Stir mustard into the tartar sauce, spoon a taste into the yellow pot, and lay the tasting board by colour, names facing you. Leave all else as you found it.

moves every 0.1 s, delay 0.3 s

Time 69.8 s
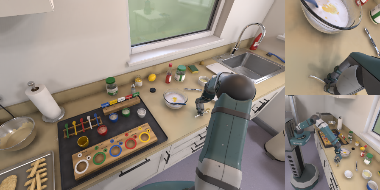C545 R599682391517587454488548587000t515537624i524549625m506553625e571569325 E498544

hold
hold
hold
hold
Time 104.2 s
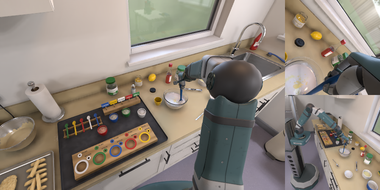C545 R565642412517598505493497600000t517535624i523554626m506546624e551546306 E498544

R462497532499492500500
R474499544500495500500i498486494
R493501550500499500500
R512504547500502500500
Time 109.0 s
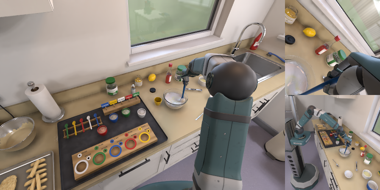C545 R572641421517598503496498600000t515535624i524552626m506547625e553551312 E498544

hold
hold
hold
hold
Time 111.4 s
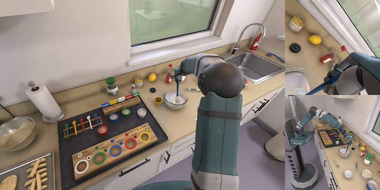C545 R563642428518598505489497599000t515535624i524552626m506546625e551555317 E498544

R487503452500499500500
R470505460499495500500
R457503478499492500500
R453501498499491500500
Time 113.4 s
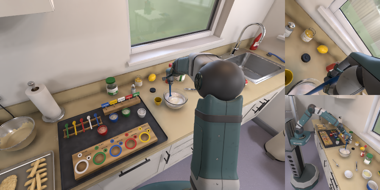C545 R546639419517598507480496598000t515535624i524552626m506547625e545548309 E498544

R544508510499508500500
R531509529499505500500
R503507535500500500500
R476504531500495500500
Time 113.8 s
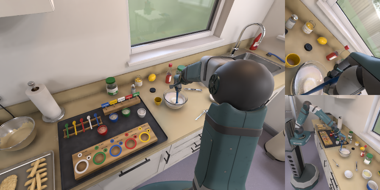C545 R559640406517598506489496599000t515535624i524551626m506547624e548543300 E498544

R461500527500492499500
R462498529501492499500
R487497531501497500500
R511496530500502500500t505512496i496487494m500500501
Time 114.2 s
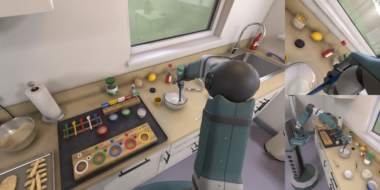C545 R561643417517598505490497599000t515535624i524551625m506547624e550549310 E498544

R516497520
R507499508
hold
R500499499t504507498i496491496
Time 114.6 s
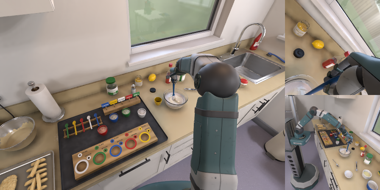C545 R556642429517598505485497599000t515535624i525551625m506547624e548555318 E498544

hold
hold
Ri496490496m500501500
hold
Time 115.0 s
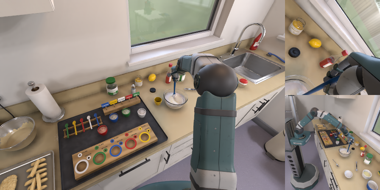C545 R557642432517598505486497599000t515535624i525551625m506547625e549556320 E498544

hold
hold
hold
hold
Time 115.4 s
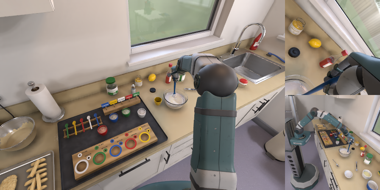C545 R557642432517598505486497599000t515535624i524552626m506547625e549556319 E498544

hold
hold
hold
hold
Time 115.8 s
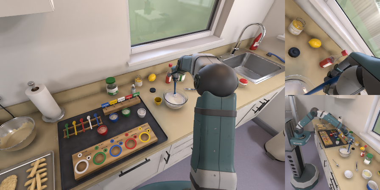C545 R557642432517598505486497599000t515535624i524552626m506547625e549556319 E498544

hold
hold
hold
hold
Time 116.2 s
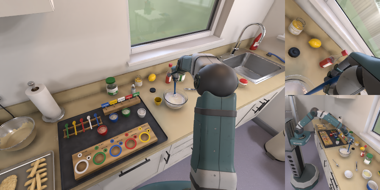C545 R557642432517598505486497599000t515535624i524552626m506547625e549556319 E498544

hold
hold
hold
hold
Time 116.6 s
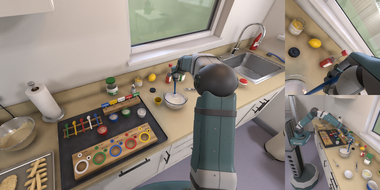C545 R557642432517598505486497599000t515535624i524552626m506547625e549556319 E498544

hold
hold
hold
hold
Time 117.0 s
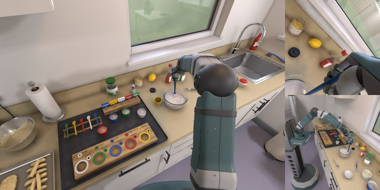C545 R557642432517598505486497599000t515535624i524552626m506547625e549556319 E498544

hold
hold
hold
hold
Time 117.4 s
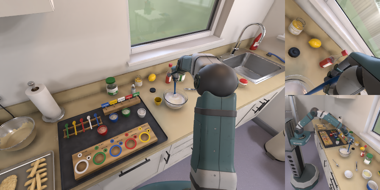C545 R557642432517598505486497599000t515535624i524552626m506547625e549556319 E498544

hold
hold
hold
hold
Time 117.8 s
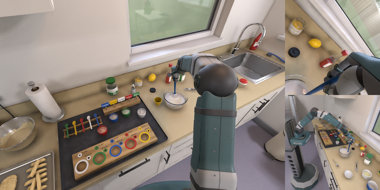C545 R557642432517598505486497599000t515535624i524552626m506548625e549556319 E498544

hold
hold
hold
hold
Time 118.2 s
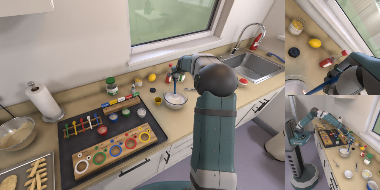C545 R557642432517598505486497599000t515535624i524552626m506548625e549556319 E498544

hold
hold
hold
hold
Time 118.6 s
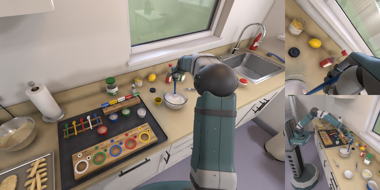C545 R557642432517598505486497599000t515535624i524552626m506548625e549556319 E498544

hold
hold
hold
hold
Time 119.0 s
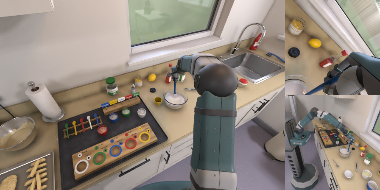C545 R557642432517598505486497599000t515535624i524552626m506548625e549556319 E498544

hold
hold
hold
hold
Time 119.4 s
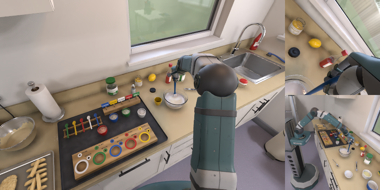C545 R557642432517598505486497599000t515535624i524552626m506548625e549556319 E498544

hold
hold
hold
hold
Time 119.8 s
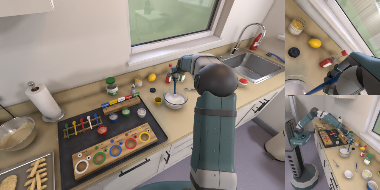C545 R557642432517598505486497599000t515535624i524552626m506548625e549556319 E498544

hold
hold
hold
hold
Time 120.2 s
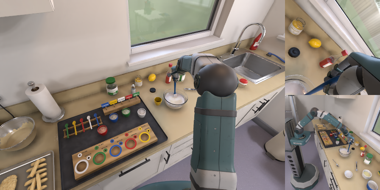C545 R557642432517598505486497599000t515535624i524552626m506548625e549556319 E498544

hold
hold
hold
hold
